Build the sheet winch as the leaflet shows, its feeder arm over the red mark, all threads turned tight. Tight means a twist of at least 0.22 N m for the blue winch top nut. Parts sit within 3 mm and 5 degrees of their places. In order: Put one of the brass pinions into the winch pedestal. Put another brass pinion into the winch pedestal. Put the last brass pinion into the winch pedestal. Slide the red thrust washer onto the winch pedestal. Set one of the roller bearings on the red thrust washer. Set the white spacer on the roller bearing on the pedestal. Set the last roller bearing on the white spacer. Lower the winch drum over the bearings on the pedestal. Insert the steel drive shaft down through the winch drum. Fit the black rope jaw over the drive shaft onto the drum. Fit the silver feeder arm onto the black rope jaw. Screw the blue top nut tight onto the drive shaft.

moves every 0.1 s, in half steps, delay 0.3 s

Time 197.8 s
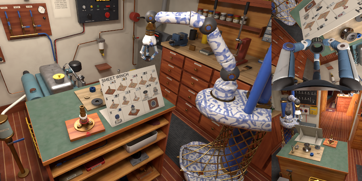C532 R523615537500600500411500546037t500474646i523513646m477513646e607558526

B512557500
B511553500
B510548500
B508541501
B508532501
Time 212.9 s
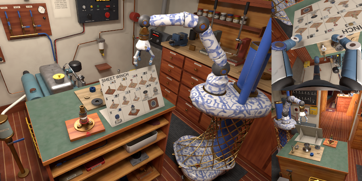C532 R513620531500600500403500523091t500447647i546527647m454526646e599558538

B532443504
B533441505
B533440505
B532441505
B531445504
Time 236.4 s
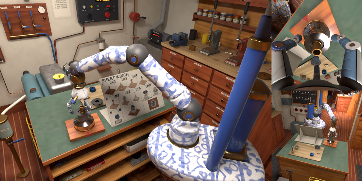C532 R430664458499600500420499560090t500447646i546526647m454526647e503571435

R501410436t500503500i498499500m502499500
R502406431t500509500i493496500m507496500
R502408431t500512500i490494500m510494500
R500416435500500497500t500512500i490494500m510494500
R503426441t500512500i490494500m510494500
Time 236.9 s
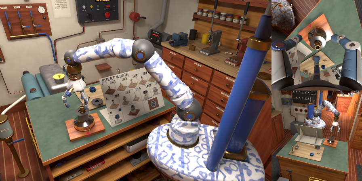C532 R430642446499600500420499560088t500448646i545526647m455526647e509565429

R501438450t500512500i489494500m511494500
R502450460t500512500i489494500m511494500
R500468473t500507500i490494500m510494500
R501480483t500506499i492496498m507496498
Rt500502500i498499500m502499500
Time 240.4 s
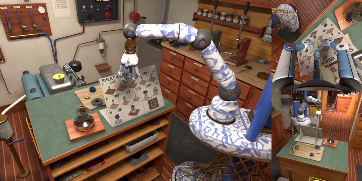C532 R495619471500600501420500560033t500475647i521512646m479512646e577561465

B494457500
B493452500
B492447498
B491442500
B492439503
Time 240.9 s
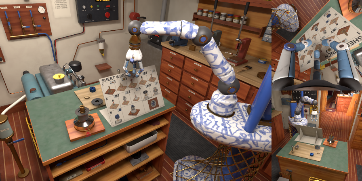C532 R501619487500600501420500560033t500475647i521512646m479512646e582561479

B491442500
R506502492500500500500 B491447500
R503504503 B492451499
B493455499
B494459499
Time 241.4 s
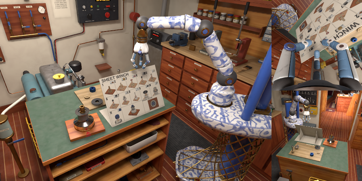C532 R512619516500600501420500560033t500475647i521512647m479512646e596558509

B494465500
B496472500
B497479500
B498487500
B500494500
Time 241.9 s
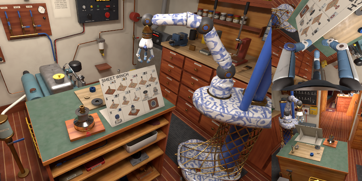C532 R520619537500600500421500561033t500475647i521512647m479512646e605558531

R506502500 B504493500
B511486500
B519475499
B526466499
B531458500
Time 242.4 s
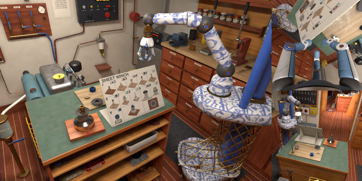C532 R520619542500600501421500561033t500475647i521512647m479512646e606558537

B535453500
B539449500
B541446499
B541445500
B539448500
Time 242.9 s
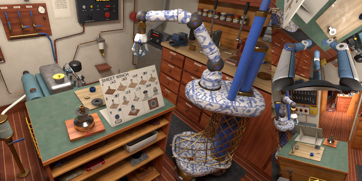C532 R510619566500600501421500561033t500475647i521512647m479512646e597558558

B537451500
B534456499
B529462499
B523469500
B515477501
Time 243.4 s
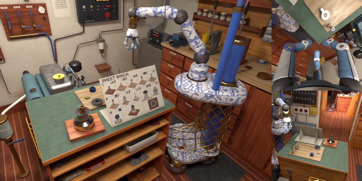C532 R495619597500600500421500561033t500475647i521512647m479512646e582558589

B505487502
hold
hold
hold
hold
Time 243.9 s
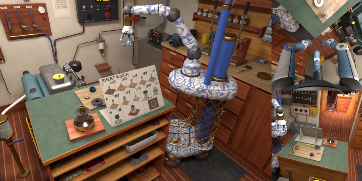C532 R487619614500600500422500562033t500475647i521512647m479512646e573559606

hold
hold
hold
hold
hold
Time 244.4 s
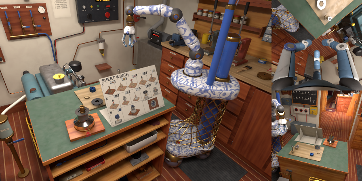C532 R491618609500600500421500561033t500475647i521512647m479512646e574559604

hold
R501508501 B500500500
R496518498
R489534491
R479550487
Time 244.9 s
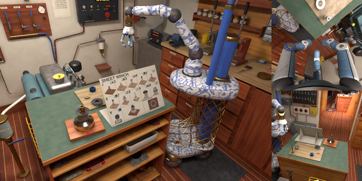C532 R489619610500600501421500561033t500475647i521512647m479512646e573560604

R467570482
R461582476
R457592475
R458592476
R463588478
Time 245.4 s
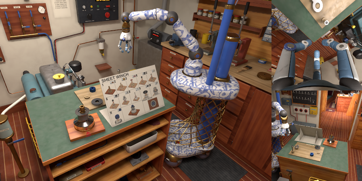C532 R483631606501600500421500561033t500475647i521512647m479512646e568564603

R468578481
R476564486
R485552490
R492534494
R499524499499500501500
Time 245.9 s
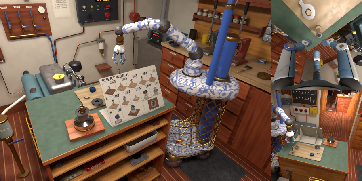C532 R472653600501600501421500561033t500475647i521512647m479512646e556577601

hold
hold
R504500502
hold
R504502502
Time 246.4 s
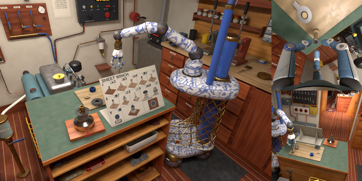C532 R470660598500600500421500561033t500475647i521512647m479512646e552582600

R507508502
R508518500500500503500
R507528502
R506536503
R506532503
R504522502
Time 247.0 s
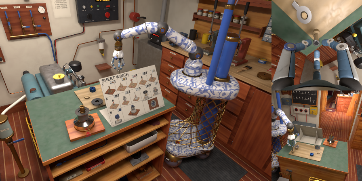C532 R470662598499600500421499561033t500475647i521512647m479512646e552582600

hold
R504504502
hold
Rt500505500i496498500m504497500
hold
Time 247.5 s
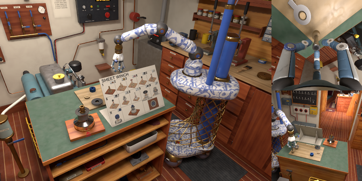C532 R470668598499600500421499561033t500475647i521512647m479512646e551583600

Rt500505500i496498500m504497500
Rt500505500i496497500m504497500
Rt500505500i496497500m504498500
Rt500501500i496497500m502499500
Rt500501500i499500500
Rt500506497i493497496m507495496
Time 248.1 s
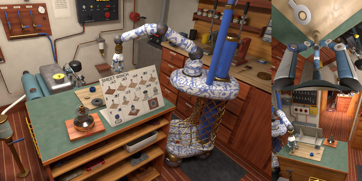C532 R470668598499600500421499561022t500482647i517509647m484509647e551583600

Rt500511495i488494493m513492493
hold
hold
Ri490494495
hold
hold
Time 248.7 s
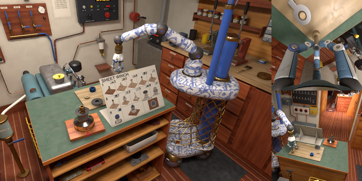C532 R470668598499600500421499561018t500483646i514508646m485509647e551583600

hold
R506500503
R508502503
R508502503
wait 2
R506492503
R506480503
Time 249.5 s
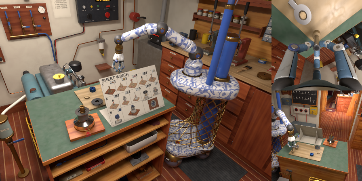C532 R471668598499600500421499561018t500483646i514508646m485509646e552582600

R504464502t500510495i489493494m512491493
R504454502t500510496i490494495m511492494
R510448505i489493494m512491493
R515446510t500511495i488493493m514491492
R528442524t500513494i486492492m515490491
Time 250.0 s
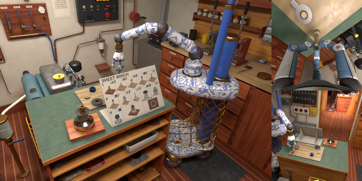C532 R471664599499600500421499561018t500483646i514508646m485509646e553581600

R544438538i485491492m516489491
R561434550
R570432560t500513493i486491492
R576432563
R576434566
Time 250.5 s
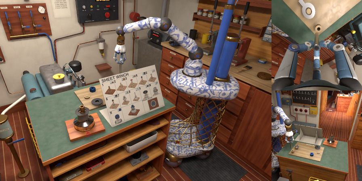C532 R475650603499600500421499561018t500483647i514508646m485509646e559573602

R576438566
R577440568
R580442568
R580442568
R578444569
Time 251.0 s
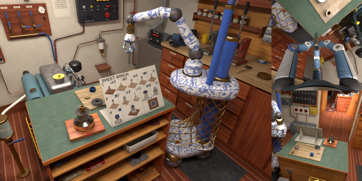C532 R493633618498600500421499561017t500483646i514508646m485508647e576558607

R578444569
R574450567
R569454562
R556464549500500497500
R544472538
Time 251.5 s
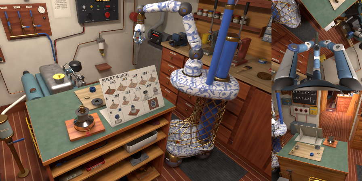C532 R513618635498600500421499561017t500483646i514508646m485508647e593549609

R530480526
R519488518
R512496510
hold
hold
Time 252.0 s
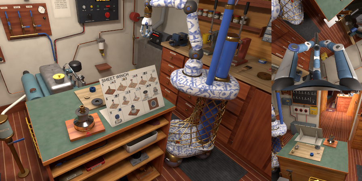C532 R525609646499600499421499561017t500483646i514508646m485508647e600547610

hold
hold
hold
R503502503
R501502504
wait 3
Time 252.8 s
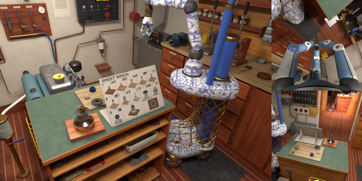C532 R527608647499600500421500561017t500483646i514508646m485508647e601547610

B499501500
B497503499
Rm516488490 B494507498
B491511496
B489516494
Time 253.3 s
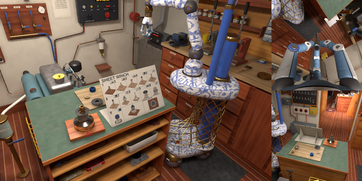C532 R526608647499600500421500561017t500483646i514508646m485508647e600547610

B487519493
B484522492
B481525491
B480529490
B479533489
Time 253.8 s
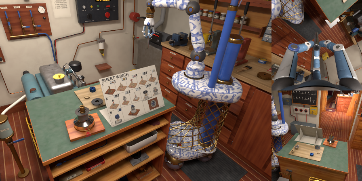C532 R530609639500600500422500562017t500483646i514508646m485508646e604547604

B478536488
B477538487
B475539486
B473540486
B472540486
